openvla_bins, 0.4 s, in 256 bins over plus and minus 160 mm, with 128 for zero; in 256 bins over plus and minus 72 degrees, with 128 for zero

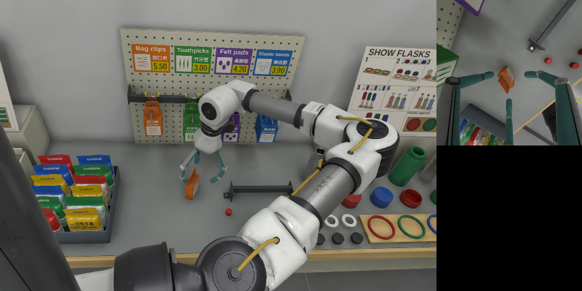R -62 87 1038, -21 65 73, 15 76 -63, 81, tips 0 -47 200, 41 23 200, -40 23 199. Base. Camera 925, 9 -69 -72

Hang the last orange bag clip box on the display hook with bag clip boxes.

125 147 148 128 128 128 118 128 128 128 128 128 128 128 128 128 128 128 128
